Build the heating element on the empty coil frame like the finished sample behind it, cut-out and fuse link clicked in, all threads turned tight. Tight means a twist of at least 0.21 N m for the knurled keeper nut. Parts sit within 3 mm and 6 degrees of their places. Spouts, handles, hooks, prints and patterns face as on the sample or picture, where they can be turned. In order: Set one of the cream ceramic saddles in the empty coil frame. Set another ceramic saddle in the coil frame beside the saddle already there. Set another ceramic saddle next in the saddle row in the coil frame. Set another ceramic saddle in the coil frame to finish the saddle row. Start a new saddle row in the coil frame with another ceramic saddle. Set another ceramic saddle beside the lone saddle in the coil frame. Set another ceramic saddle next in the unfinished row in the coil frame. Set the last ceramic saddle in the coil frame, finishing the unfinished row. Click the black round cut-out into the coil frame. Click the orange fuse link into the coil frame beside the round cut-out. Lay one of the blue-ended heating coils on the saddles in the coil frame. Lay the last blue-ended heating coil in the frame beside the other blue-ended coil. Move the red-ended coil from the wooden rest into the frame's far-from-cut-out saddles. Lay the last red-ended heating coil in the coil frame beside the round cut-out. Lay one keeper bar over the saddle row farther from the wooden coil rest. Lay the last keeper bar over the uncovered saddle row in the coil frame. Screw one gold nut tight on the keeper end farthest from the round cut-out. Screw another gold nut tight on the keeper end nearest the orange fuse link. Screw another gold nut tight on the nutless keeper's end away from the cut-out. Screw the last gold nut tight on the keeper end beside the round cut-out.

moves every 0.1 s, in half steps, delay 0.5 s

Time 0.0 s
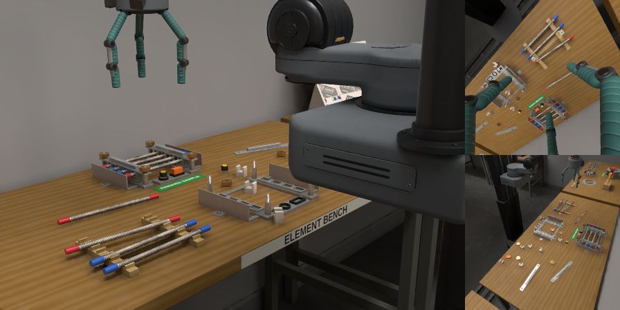C517 R458549520500600501431500427128e502457486

hold
B500496500
B500485500
B500470500
B500457500
B499447500
B499442500
B500441501
B500445501
B500453500
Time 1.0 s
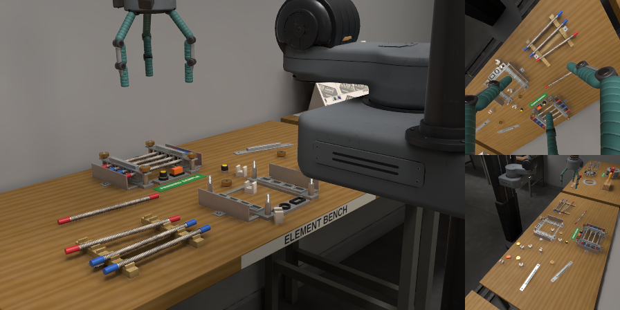C517 R465549528500600501431501427128e510457494

B500464500
B500478500
B500492500
hold
hold
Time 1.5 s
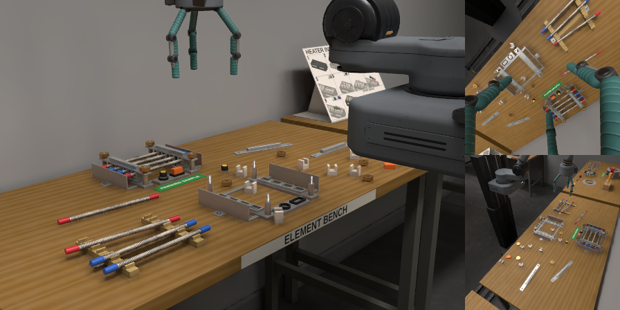C517 R487549550499600500431500427128e531457516

hold
hold
hold
hold
hold
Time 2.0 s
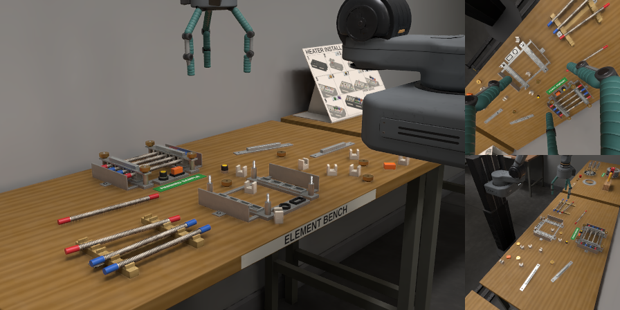C517 R490549553500600501431500427128e535457520

hold
hold
R500502500
R500508500e500508500
R500522500e500522500
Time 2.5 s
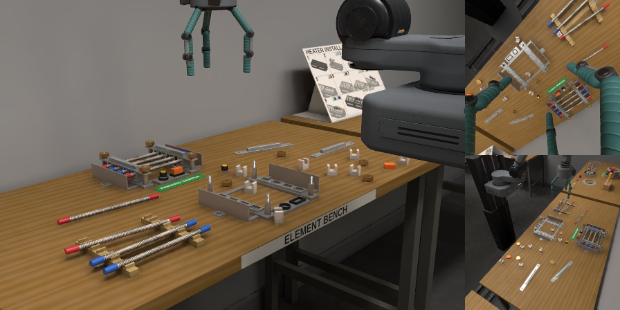C517 R490549554500600501431500427128e535457520

R500536500e500536500
R500546500e500542500
R500552500e498544501
R500550500e498542501
R500540500e500540500
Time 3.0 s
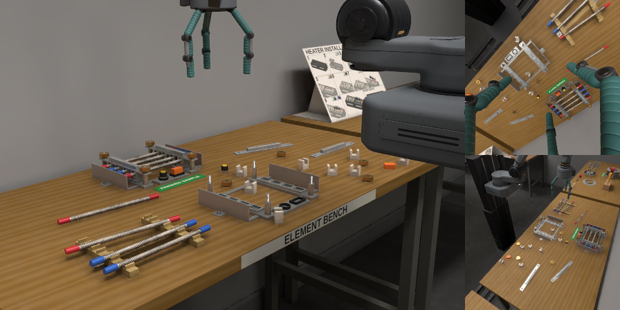C517 R490552554500600501431500427128e535459520

R500538500e500540500
R500540500e500540500
R499540498e500540500
R499538498e500540500
R500538500e502540499
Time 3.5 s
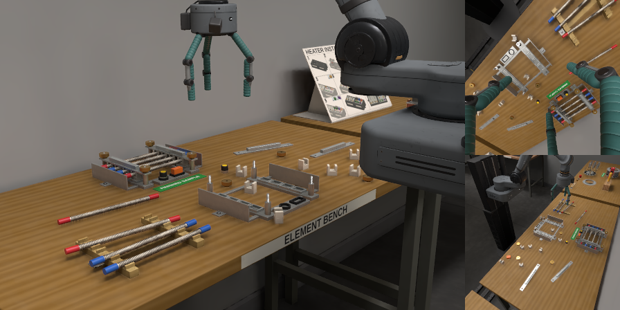C517 R490564554500600500431500427128e535470520

R501540502e500542500
R501536502e502542499
R500526500e504536499
Re502520499
hold
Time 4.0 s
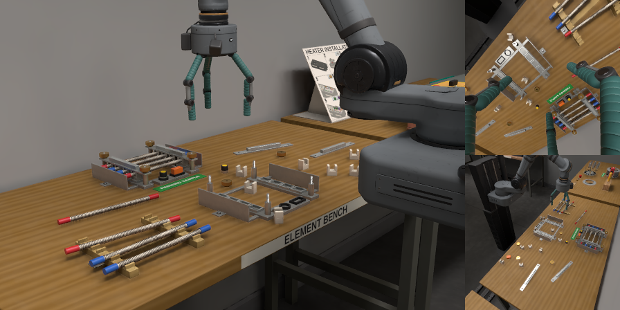C517 R490575554500600501431500427128e535482520

R500500500
hold
hold
R505510517500492500460
R510520539500482500460
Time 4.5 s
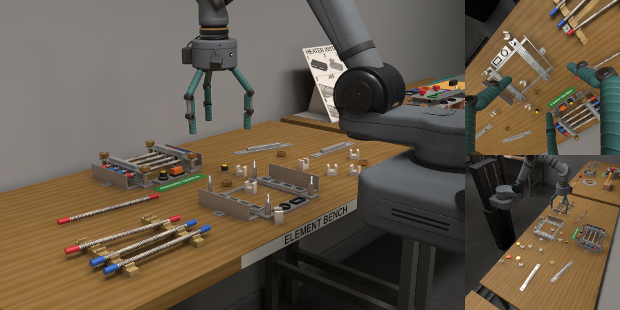C517 R490581554500600501431500427128e535489520

R520532567500468500460
R526544590500456500460
R529550600498452501460
R529550602498450501460
R529548602501450502460
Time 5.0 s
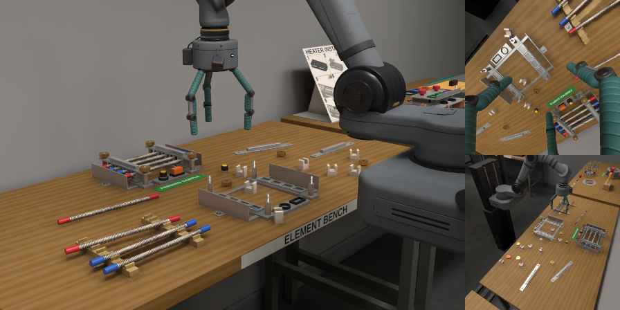C517 R491583558500600501436500423121e535490523

R529548600502450501460
R527548594502454501460
R525550584501460502467
R516552558501472502500
R507552527502486501500
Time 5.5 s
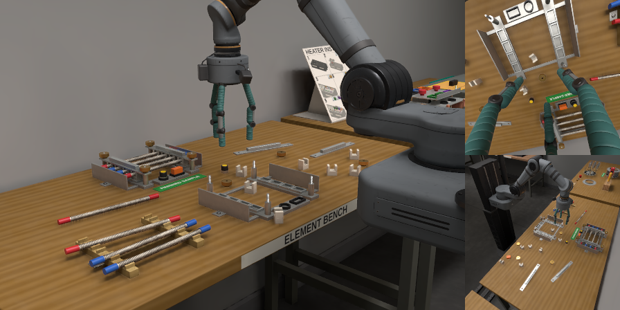C517 R499596584500600499476499403077e535500544

R500540508
R498526501
R500514500500500500500
hold
hold
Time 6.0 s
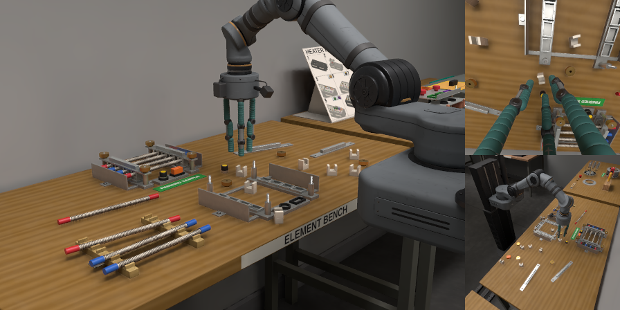C517 R505610602500600499507499400035e537513559

hold
hold
hold
R499520498
R501538498500502500500
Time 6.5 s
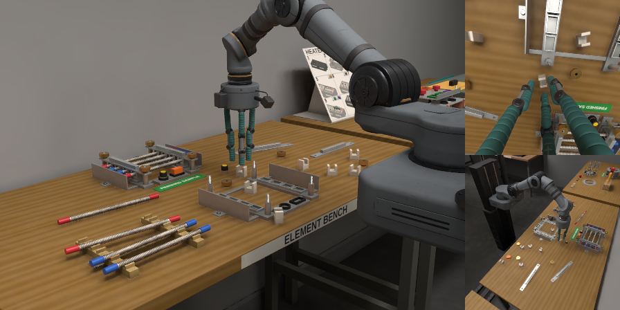C517 R505613603500600500507500400035e536514560

R499540498
R500530500
R500516500
hold
hold
hold
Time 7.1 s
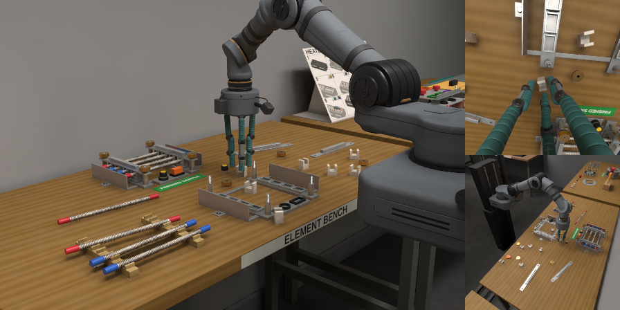C517 R505620602500600500507499400035e535517561

R500500500500500500478
hold
hold
hold
hold
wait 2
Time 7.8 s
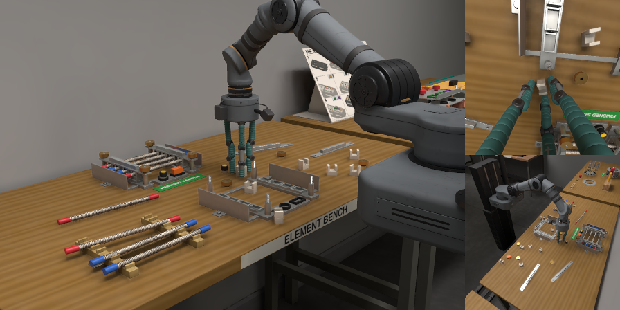C517 R505622602500600500507500400033e535518561

hold
hold
hold
R500476500
R502450499
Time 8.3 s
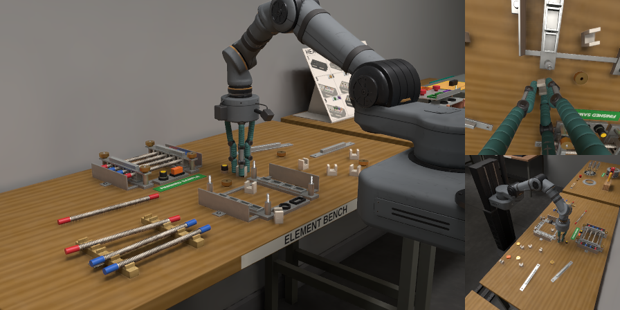C517 R505622602500600500507500400022e535518561

R506426492500502500500
R516416483500504500500
R539434461500510500500
R562466438499516498500
R576488422498518499500
R583496416498520499500
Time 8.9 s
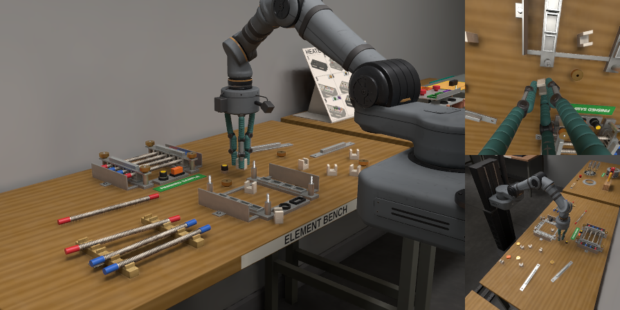C517 R505612602500600500506500400022e537512559

R584500413498522499500
R584502413497522497500
R575512424497520497500
R560526438498516499500
R534546464498510499500
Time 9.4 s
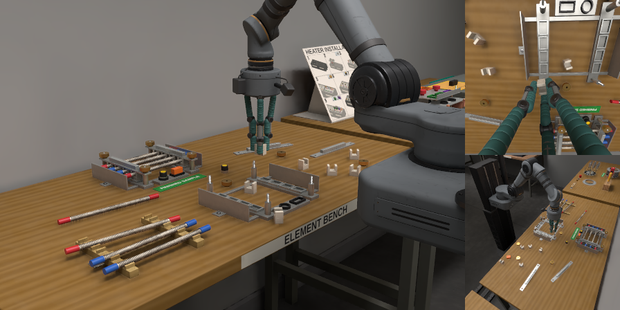C517 R522603585499600501492501400022e549493545

R511558489
R502550499
R500532500
R501514498
hold
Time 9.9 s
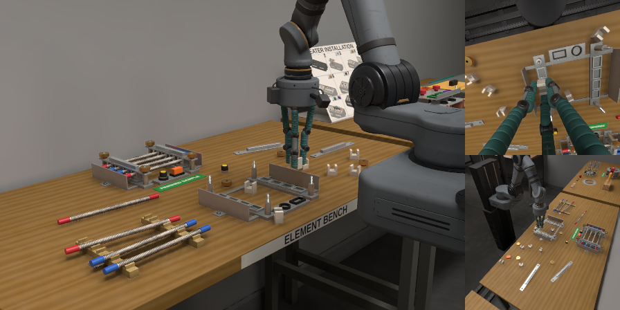C517 R539608567499600500476500403022e556487537

hold
hold
hold
hold
hold
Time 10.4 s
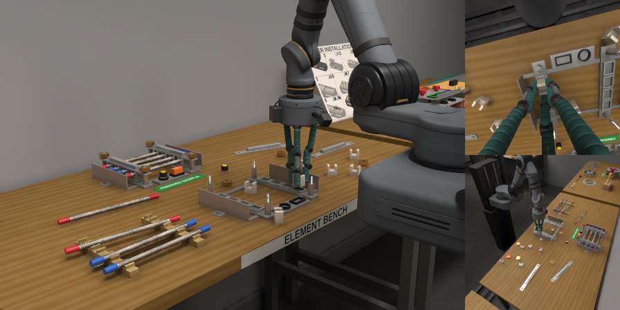C517 R539616567500600500476500403022e553490542

R500502500
R500506500500498500500
R499510498
R499512498
R500510500
R500510500
R500508500
R500504500502500499500
